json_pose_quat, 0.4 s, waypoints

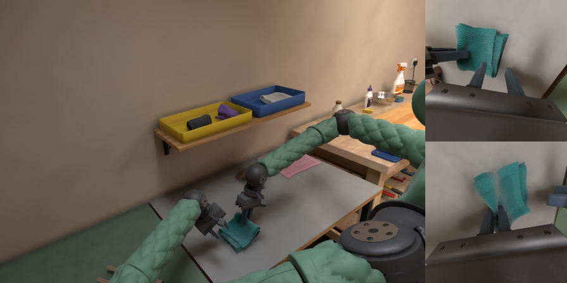R 632 98 58, 1 28 -96, 1 96 28, 11. L 629 222 81, -2 -47 -88, 5 88 -47, 42. Camera -49 678 856, 75 -50 -43, -57 -82 -6
{"right": {"position": [0.632, 0.098, 0.058], "rotation": [0.003, 0.008, 0.990, 0.140], "gripper": 0.011}, "left": {"position": [0.629, 0.222, 0.081], "rotation": [0.005, -0.025, -0.969, 0.245], "gripper": 0.042}}

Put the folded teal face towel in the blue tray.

{"right": {"position": [0.633, 0.088, 0.147], "rotation": [0.001, 0.006, 0.999, 0.050], "gripper": 0.008}, "left": {"rotation": [0.005, -0.025, -0.969, 0.244]}}
